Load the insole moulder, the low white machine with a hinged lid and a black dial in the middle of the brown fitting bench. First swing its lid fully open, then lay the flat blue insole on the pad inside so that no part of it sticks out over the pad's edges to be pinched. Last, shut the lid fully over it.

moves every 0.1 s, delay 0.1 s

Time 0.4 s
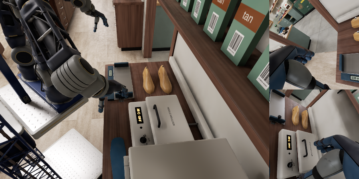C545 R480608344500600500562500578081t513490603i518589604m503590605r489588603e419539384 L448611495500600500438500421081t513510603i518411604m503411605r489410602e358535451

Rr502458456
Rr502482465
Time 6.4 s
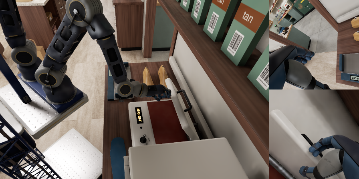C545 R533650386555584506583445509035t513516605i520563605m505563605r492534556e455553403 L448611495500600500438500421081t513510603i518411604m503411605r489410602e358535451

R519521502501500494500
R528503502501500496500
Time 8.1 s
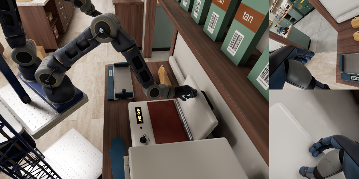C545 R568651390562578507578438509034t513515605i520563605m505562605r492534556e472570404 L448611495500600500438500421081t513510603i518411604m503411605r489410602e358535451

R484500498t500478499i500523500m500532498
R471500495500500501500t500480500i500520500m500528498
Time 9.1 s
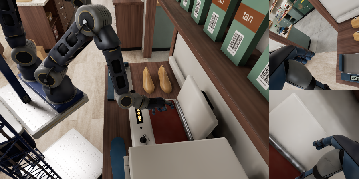C545 R532660374546589504588454508080t512493604i520586605m505586605r492534556e463560398 L448611495500600500438500421081t513510603i518411604m503411605r489410602e358535451

R459514472500501511500e492496481
R459514472499501510500e494498483
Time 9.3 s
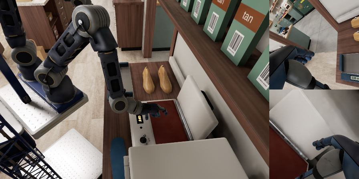C545 R523663367538592504592461507080t512493604i520586605m505586605r492534556e461559394 L448611495500600500438500421081t513510603i518411604m503411605r489410602e358535451

R459513473499501510500
R460514473500501510500
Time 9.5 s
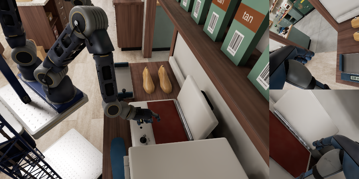C545 R515666361532595503595468507080t512493604i520586605m505586605r492534556e460559390 L448611495500600500438500421081t513510603i518411604m503411605r489410602e358535451

R459514472500501510500
R459514472499501511500
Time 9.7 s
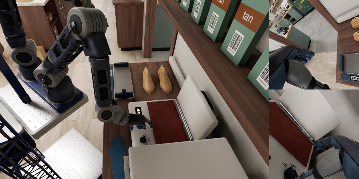C545 R506670356524597503597475506080t512493604i520586605m505586605r492534556e459559387 L448611495500600500438500421081t513510603i518411604m503411605r489410602e358535451

R460514473499501511500
R460515472499501510500e498506480
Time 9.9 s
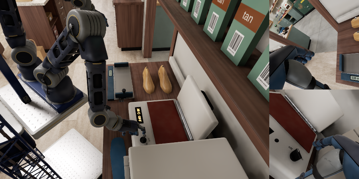C545 R497673350517599501598483506080t512493604i520586605m505586605r492534556e459560383 L448611495500600500438500421081t513510603i518411604m503411605r489410602e358535451

R462516470499501510500e499508477
R469518467500501509500
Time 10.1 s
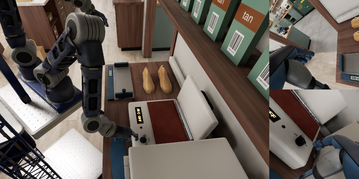C545 R488676343509600500599491505080t512493604i520586605m505586605r492534556e459561379 L448611495500600500438500421081t513510603i518411604m503411605r489410602e358535451

R477521463500501507500
R487522463
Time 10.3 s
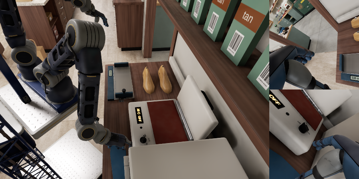C545 R482681336503600501600497504080t512493604i520586605m505586605r492534556e459564373 L448611495500600500438500421081t513510603i518411604m503411605r489410602e358535451

R497519467500500502500
R501513476
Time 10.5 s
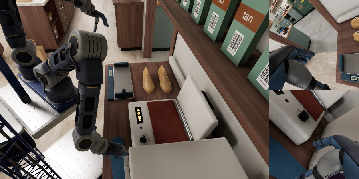C545 R480686328501600500600499504080t512493604i520586605m505586605r492534556e461570367 L448611495500600500438500421081t513510603i518411604m503411605r489410602e358535451

R501508486
R500503494
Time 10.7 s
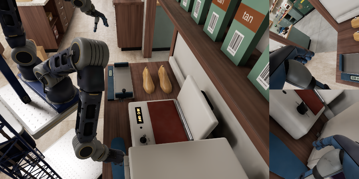C545 R481688324500600501600500504080t512493604i520586605m505586605r492534556e463574364 L448611495500600500438500421081t513510603i518411604m503411605r489410602e358535451

hold
R500499499
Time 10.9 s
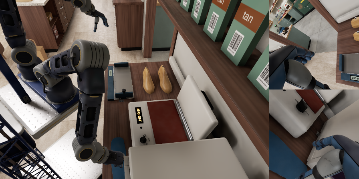C545 R481689323500600500600500504080t512493604i520586605m505586605r492534556e463575363 L448611495500600500438500421081t513510603i518411604m503411605r489410602e358535451

hold
R499500500
R499505499
R500511499
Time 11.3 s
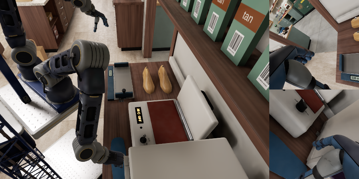C545 R481689323500600500600500504080t512493604i520586605m505586605r492534556e463575363 L448611495500600500438500421081t513510603i518411604m503411605r489410602e358535451

R500519498
R500526499
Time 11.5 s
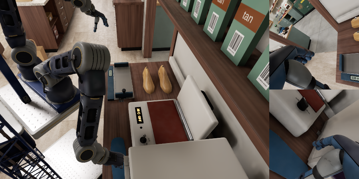C545 R481691323500600500600500504080t512493604i520586605m505586605r492534556e464577362 L448611495500600500438500421081t513510603i518411604m503411605r489410602e358535451

R499530499
R499530499
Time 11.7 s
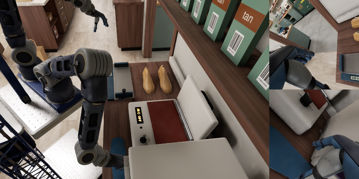C545 R481697322500600500600500504080t512493604i520586605m505586605r492534556e466582359 L448611495500600500438500421081t513510603i518411604m503411605r489410602e358535451

R499525499
R499518500
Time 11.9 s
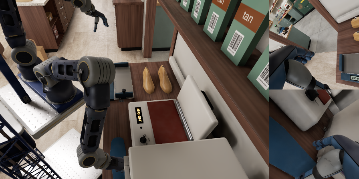C545 R481704322500600500600500504080t512493604i520586605m505586605r492534556e468588357 L448611495500600500438500421081t513510603i518411604m503411605r489410602e358535451

R499512500
R499508500
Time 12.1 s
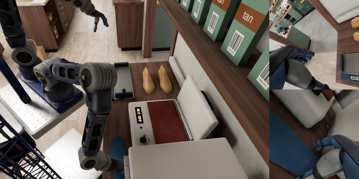C545 R481708322500600500600500504080t512493604i520586605m505586605r492534556e469592356 L448611495500600500438500421081t513510603i518411604m503411605r489410602e358535451

R499505500
hold
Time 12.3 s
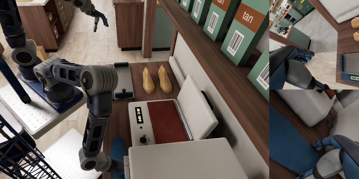C545 R481710322500600500600500504080t512493604i520586605m505586605r492534556e469593355 L448611495500600500438500421081t513510603i518411604m503411605r489410602e358535451

hold
Rt500505500i500497500m500495500
hold
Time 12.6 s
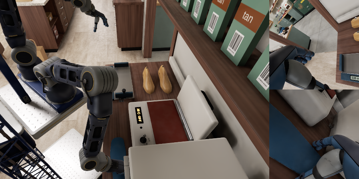C545 R481711322500600500600500504080t512493604i520586605m506586605r492534556e469594355 L448611495500600500438500421081t513510603i518411604m503411605r489410602e358535451

Rt500505500i500497500m500495500
Rt500504500i500496500m500494501
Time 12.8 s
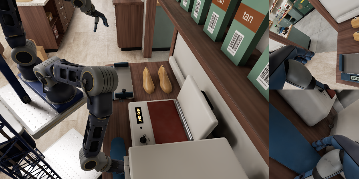C545 R481711322500600500600500504073t513497605i520583606m505583605r492534556e469594355 L448611495500600500438500421081t513510603i518411604m503411605r489410602e358535451

Rt500505500i500496500m500494500
Ri500496500
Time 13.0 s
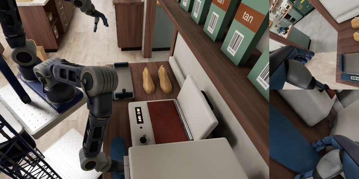C545 R482711322500600500600500504068t513500605i520580606m506580605r492534556e469594355 L448611495500600500438500421081t513510603i518411604m503411605r489410602e358535451

Rt500499500i500496500m500495500
Rt500507500i500498500m500497500r500500499
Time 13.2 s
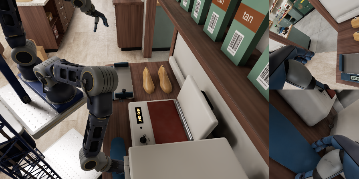C545 R481711322500600500600500504065t513501604i520579606m505578605r492534556e469594355 L448611495500600500438500421081t513510603i518411604m503411605r489410602e358535451

Rt501521500i500493501m500491500r500500498
Rt502534496i499487501m500486499r500500497
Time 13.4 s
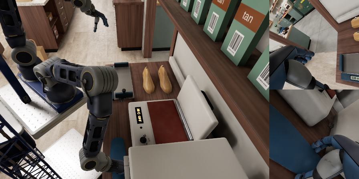C545 R481711322500600500600500504064t512501604i520578605m505578605r492534555e469594355 L448611495500600500438500421081t513510603i518411604m503411605r489410602e358535451

Rt501525498i499489501m500488499
R499501500500499500500t501517499i499492500m499492499r500500498
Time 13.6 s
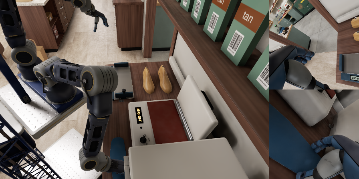C545 R481710322500600500600500504053t512509605i520576606m506574605r492534553e469594355 L448611495500600500438500421081t513510603i518411604m503411605r489410602e358535451

Rt501514498i500493499m499492499r500500498
R499503500500500500500t501515498m500491499r500500498
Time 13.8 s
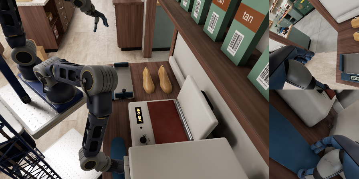C545 R481710322500600500600500505051t512510605i519573606m505574605r492534552e469593355 L448611495500600500438500421081t513510603i518411604m503411605r489410602e358535451

Rt501516498i500493500r500501498
R499502500
R499501500t501509500i500498501m500495500r500500501
R499499500t500495502i500507501m500504501r500499503
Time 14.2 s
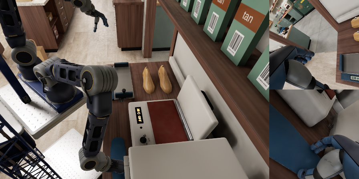C545 R481710322500600500600500505051t512510605i520573606m505574605r491535550e469593355 L448611495500600500438500421081t513510603i518411604m503411605r489410602e358535451

R499497500t501487500i500511500m500511500r500499505
R499497500t500482498i500511499m500512499
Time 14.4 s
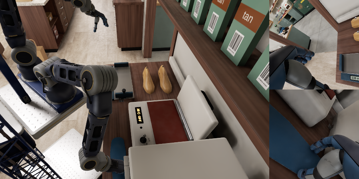C545 R481710322500600500600500505052t512510606i519574607m505575606r492534552e469593355 L448611495500600500438500421081t513510603i518411604m503411605r489410602e358535451

R499497499t500483496i500507498m500507499
R499496499t500493499i500503499
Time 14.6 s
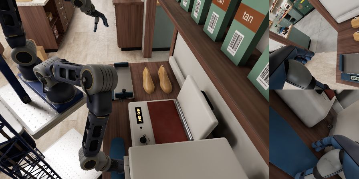C545 R481709322500600500600500505071t513499605i520582606m505583606r492533555e469593356 L448611495500600500438500421081t513510603i518411604m503411605r489410602e358535451

hold
Rt500502501
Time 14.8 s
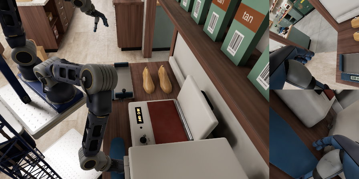C545 R481708322500600500600500504081t512491603i520585605m505585605r492533555e469592356 L448611495500600500438500421081t513510603i518411604m503411605r489410602e358535451

hold
hold
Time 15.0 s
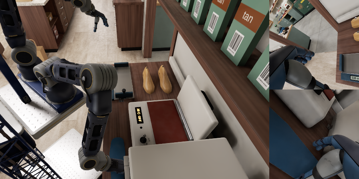C545 R481708322500600500600500504081t513492604i520586605m505585605r492533555e469592356 L448611495500600500438500421081t513510603i518411604m503411605r489410602e358535451

R498494500500501500500
R496490500500502500500
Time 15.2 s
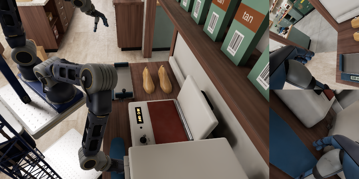C545 R481708322500600500600500505080t512493604i520586605m505585605r492533555e469592356 L448611495500600500438500421081t513510603i518411604m503411605r489410602e358535451

R494497499500503500500
R494507499500504500500
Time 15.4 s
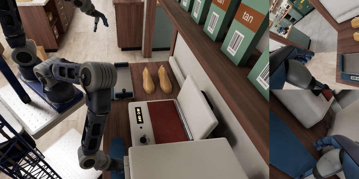C545 R481706322500600500600500503080t513493604i520586605m505585605r492533555e468590356 L448611495500600500438500421081t513510603i518411604m503411605r489410602e358535451

R496511499
R498510499
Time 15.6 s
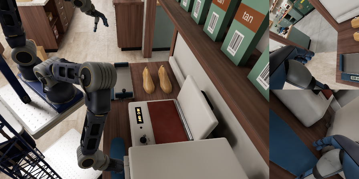C545 R480708322500600500600500500080t513493604i520586605m505585605r492533555e469591356 L448611495500600500438500421081t513510603i518411604m503411605r489410602e358535451

R499506499
R499502500
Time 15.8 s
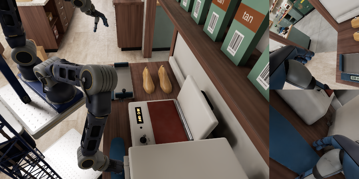C545 R479710322500600500600500499080t513493604i520586605m505585605r492533555e469593355 L448611495500600500438500421081t513510603i518411604m503411605r489410602e358535451

hold
hold
hold
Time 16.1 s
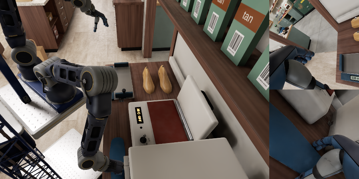C545 R479711322500600500600500499080t513493604i520586605m505585605r492533555e469594355 L448611495500600500438500421081t513510603i518411604m503411605r489410602e358535451

Rt500505500i500494500m500495500
hold
Rt500504500i500495500m500494500
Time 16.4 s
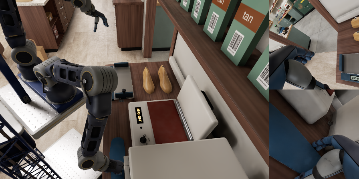C545 R479711322500600500600500499074t513496605i520582605m505583605r492533555e469594355 L448611495500600500438500421081t513510603i518411604m503411605r489410602e358535451

Rt500504500i500495500m500494500
Rt500504500i500494500m500494500
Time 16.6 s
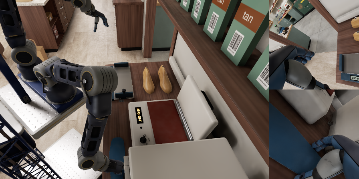C545 R479711322500600500600500500069t513498605i520579605m505580605r492533555e469594355 L448611495500600500438500421081t513510603i518411604m503411605r489410602e358535451

Rt500504500i500494500m500495500
Rt500499500i501500500m500495500
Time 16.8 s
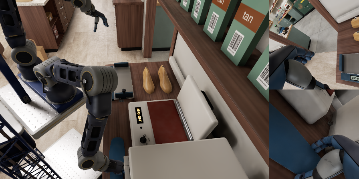C545 R479711322500600500600500500065t513499604i520577605m505577605r492533555e469594355 L448611495500600500438500421081t513510603i518411604m503411605r489410602e358535451

Rt500506500i500497500m500497500
Rt500510501i500496501r500500499
Ri500495501r500501498
Rm500497500
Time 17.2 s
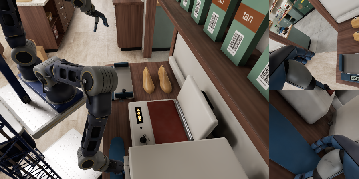C545 R479711322500600500600500499064t513500604i520576605m505576605r492533555e469594355 L448611495500600500438500421081t513510603i518411604m503411605r489410602e358535451

Ri499495500m500496500
Rr500500499
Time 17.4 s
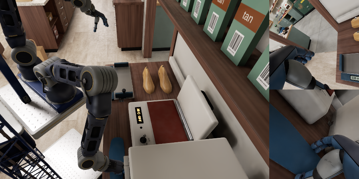C545 R479711322500600500600500499063t512500605i520575605m505575605r492534553e469594355 L448611495500600500438500421081t513510603i518411604m503411605r489410602e358535451

Rt501506500i500496500m500497500
R499498500t500502500i500499500m500499500
R499496499t500499500i500502500m500502500r500500501
R499495499t500497500i500504500m500504500
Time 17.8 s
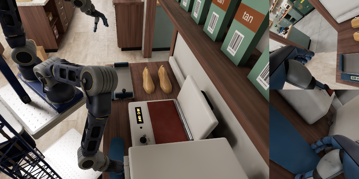C545 R479710322500600500600500500063t513500604i520575605m505575605r492534553e469593355 L448611495500600500438500421081t513510603i518411604m503411605r489410602e358535451

R499496500t500494500i500507500m500507500
R499496500t500494500i500507500m500509500r500500501
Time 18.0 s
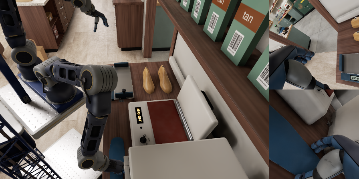C545 R479709322500600500600500500066t512499604i520577605m505577605r492534553e469593355 L448611495500600500438500421081t513510603i518411604m503411605r489410602e358535451

R499496500i500505500
Ri500503500r500500501
